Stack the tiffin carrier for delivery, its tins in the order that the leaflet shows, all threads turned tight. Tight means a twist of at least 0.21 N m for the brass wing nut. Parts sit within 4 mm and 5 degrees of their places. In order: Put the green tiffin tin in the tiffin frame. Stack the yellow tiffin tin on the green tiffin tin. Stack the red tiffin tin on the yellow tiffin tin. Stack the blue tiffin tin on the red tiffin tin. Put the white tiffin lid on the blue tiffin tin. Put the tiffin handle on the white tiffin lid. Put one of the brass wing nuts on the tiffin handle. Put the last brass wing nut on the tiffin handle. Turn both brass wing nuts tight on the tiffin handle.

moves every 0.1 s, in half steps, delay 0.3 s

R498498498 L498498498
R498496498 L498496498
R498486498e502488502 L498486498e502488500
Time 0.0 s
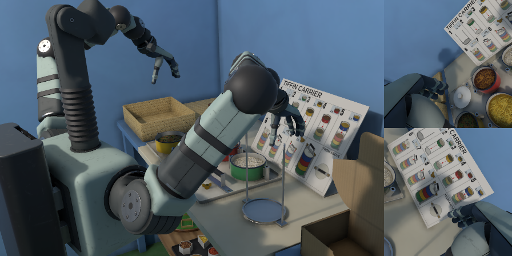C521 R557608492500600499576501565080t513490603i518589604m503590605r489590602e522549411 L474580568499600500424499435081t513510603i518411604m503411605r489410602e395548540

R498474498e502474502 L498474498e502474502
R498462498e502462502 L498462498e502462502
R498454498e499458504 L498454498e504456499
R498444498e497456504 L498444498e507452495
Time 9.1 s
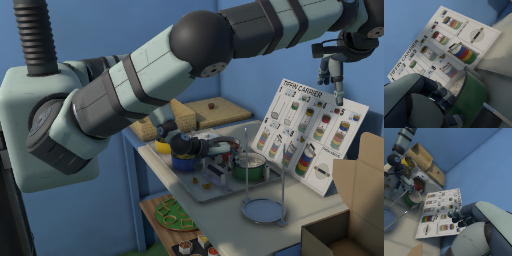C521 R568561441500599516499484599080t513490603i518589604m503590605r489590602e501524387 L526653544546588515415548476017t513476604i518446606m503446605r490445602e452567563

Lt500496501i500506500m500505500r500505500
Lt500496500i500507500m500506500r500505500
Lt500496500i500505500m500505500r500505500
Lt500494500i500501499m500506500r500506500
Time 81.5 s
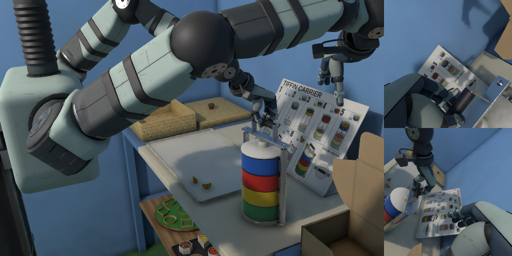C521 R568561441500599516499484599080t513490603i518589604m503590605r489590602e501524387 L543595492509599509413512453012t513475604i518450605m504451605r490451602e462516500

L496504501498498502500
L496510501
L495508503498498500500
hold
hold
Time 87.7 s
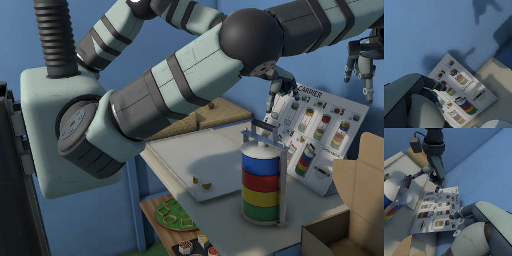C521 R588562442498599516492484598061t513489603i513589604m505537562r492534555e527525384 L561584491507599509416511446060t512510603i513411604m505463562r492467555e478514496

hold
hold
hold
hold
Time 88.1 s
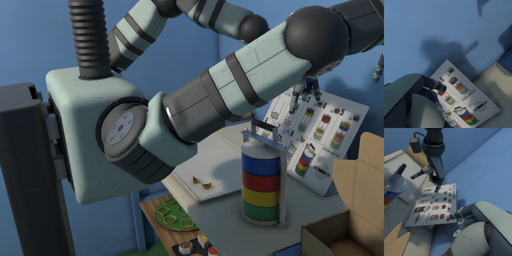C521 R597562443498599516489484598061t513489603i513589604m505537562r492534555e534523382 L568583491507599509418511444060t512510603i513411604m505463562r492467555e482513495

hold
hold
hold
hold
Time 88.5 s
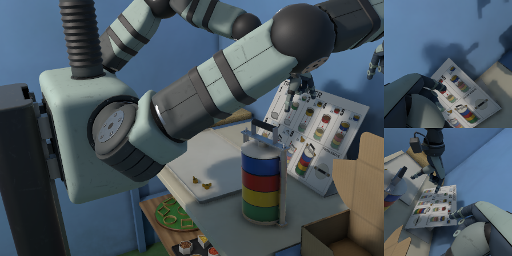C521 R596561443498599516489484598061t513489603i513589604m505537562r492534555e535524383 L567583491507599509418511444060t512510603i513411604m505463562r492467555e483514494

hold
R476500500500502500500t500502500i500499500 L481494519498496500500t501494501i500502500
R456502499500504500500t500505501i500496501 L464492537498490502500t500491501i499505501
R430496498500506500500t500508501i500492501 L443492554497486504500t500488501i499508501
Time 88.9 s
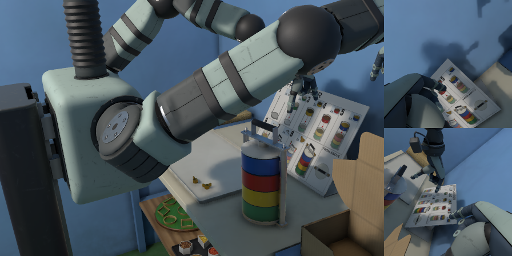C521 R596561443498599516489484598061t513489603i513589604m505537562r492534555e535524382 L567583491507599509418511444060t512510603i513411604m505463562r492467555e483513495

R411494497500508500500t500510501i500490501 L426500564495484503500t500488500i500509501
R408496496500508498500t500511500i500489500 L420516565495484503500t500489500i500511501
R415498498500506500500t500511500i500490500 L420534561495484503500t500489500i500511500
R434500498500506500500t500511500i500489500 L425552554497484504500t500489500i500511500
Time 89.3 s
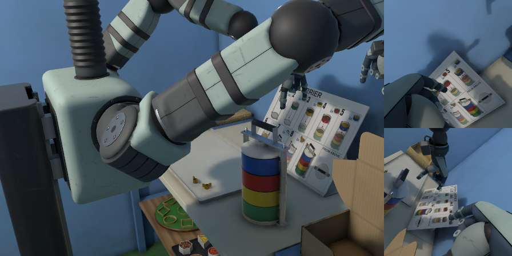C521 R586561442499599516493484598051t513496604i513583605m505537562r492534555e528520369 L559582499505600508423509437047t513500605i512417605m505463562r492467555e477509504

R452500499t500511500i500489500 L430562548497486504500t500488500i500511500
R474498500t500512500i500489500 L431568542498488502500t500491500i500511500
Rt500510500i500489500 L429570540498490502500t500502500i500503500
R496498501t500508500i500490500 L432572538498490502500t501497499i501507499m500500499
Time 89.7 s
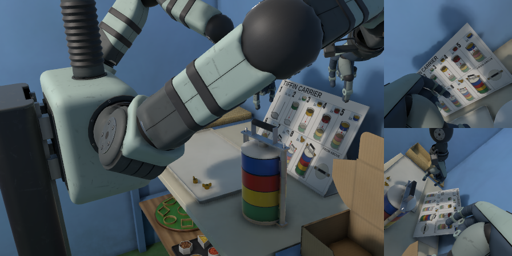C521 R570561442501599516498484599032t513509604i513569605m505537562r492534555e521520359 L542590512503600506430506429027t513487605i512431605m505463562r492467555e472508514

Rt500507500i500496500 L436578535498490502500t500501500i500501500m499500500e514534539
Rt500503500i500496500 L441584528498490502500t500496500i500504500m499500500
Rt500503500 L444588524498492502500t500497500i500503500m500500501
Rt501509497i501490497m500500499r500500499 L448588521498494502500t500489498i501511498m501500498r500499498
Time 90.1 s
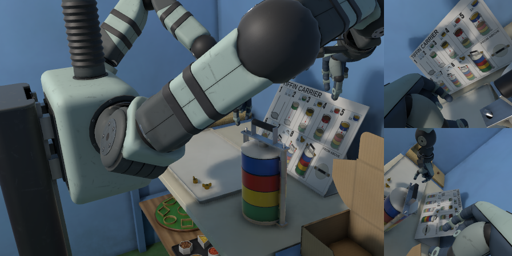C521 R568561441500599516498484599014t513520605i513557605m505536562r492534555e521520358 L528606520501600504436504423018t513482604i513439605m505463562r492467555e472513523

Rt500501500i500499500m499500500r500500501 L451590517498494502500t500499500i500502500m501500500r500499500
Rt500506499i500495499m500500499r500500499 L451592517500494502500t500496499i500504499
Rt501513496i502488496m500500498r500500498 L451592517500494500500t500504501i499496501r500500501
Rt499500500i499500500m500500501r500500501 L453590517498494500500e532580519
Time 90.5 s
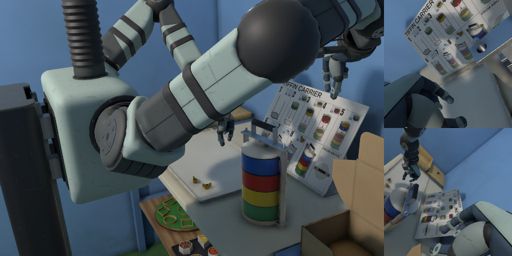C521 R568561441500599516498484599004t513526604i514551604m505536562r492534555e521520358 L517625525500600502440502420009t513476604i513445604m505463561r492466554e479523527

Rt499494502i499507502m500500501r500500501 L457582516e523578520
Ri498510503 L464568513500496500500e518566515
Rt500495501 L473548508
L483526504500498500500
